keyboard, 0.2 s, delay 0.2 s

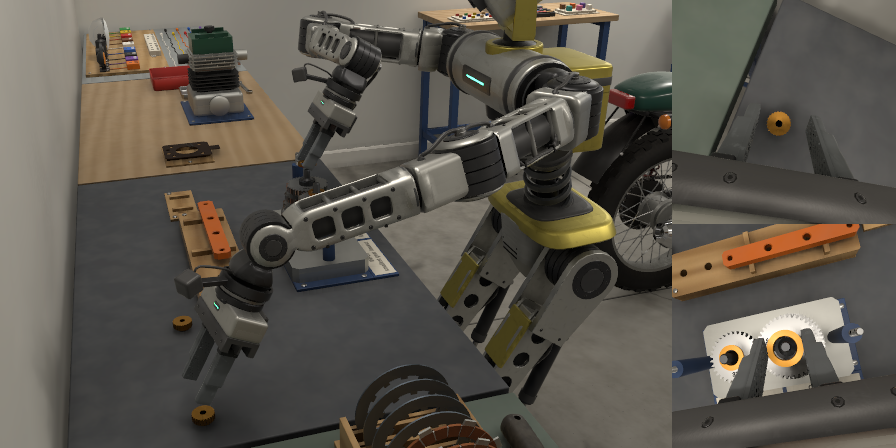R -61 476 1316, -48 86 -15, -28 0 96, 35. L -184 585 784, -45 87 -22, -45 0 90, 48. Base. Camera 648, -1 42 91, 100 1 0

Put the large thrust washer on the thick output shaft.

R> f12 s1 x6
